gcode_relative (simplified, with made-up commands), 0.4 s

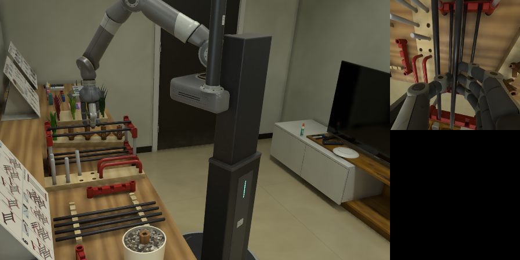R 547 276 207, -16 7 -98, 89 -43 -17, 8, tips 0 -17 175, 30 15 178, 0 15 178, -30 14 178. Base. Camera -872 1225 846, 59 -72 -36, -75 -65 6

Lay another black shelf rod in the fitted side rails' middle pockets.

G91 G1 X-0.4 Y0.4 Z-17.5 A0.6 B-0.1 C0.1 S0.0
